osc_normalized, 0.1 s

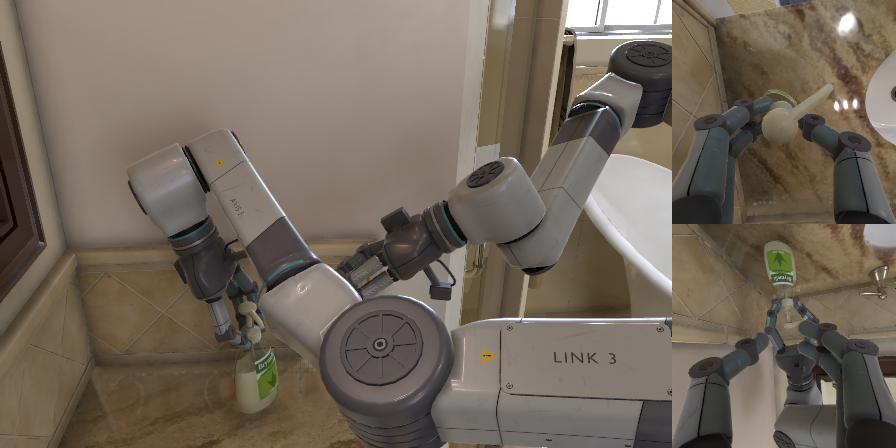R 563 228 225, 70 43 -56, -51 86 2, 29, tips 0 -24 145, 12 22 146, -12 22 146. L 658 298 144, -23 -26 -94, -58 81 -8, 17, tips 0 16 144, 12 -19 146, -12 -17 146. Camera 115 732 619, 60 -68 -42, -75 -66 -1

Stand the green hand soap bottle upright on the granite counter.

[0.000, 0.000, 0.000, 0.000, 0.000, 0.000, 0.53, 0.000, 0.000, 0.000, 0.000, 0.000, 0.000, 0.000, 0.000, 0.000, 0.006, 0.000, 0.002, 0.005, 0.036, 0.035, 0.96, 0.000, 0.000, 0.000, 0.000, 0.000, 0.000, 0.000, 0.000, 0.000]
